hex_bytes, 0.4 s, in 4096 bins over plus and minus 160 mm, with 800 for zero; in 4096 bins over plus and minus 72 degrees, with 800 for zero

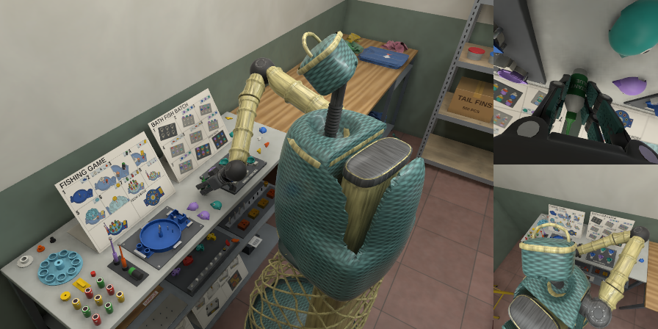R -151 1090 1247, -59 71 38, -54 0 -84, 29. Camera 1137, 2 61 79, 100 -3 0

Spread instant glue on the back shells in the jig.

7577E96538278C1838FF9
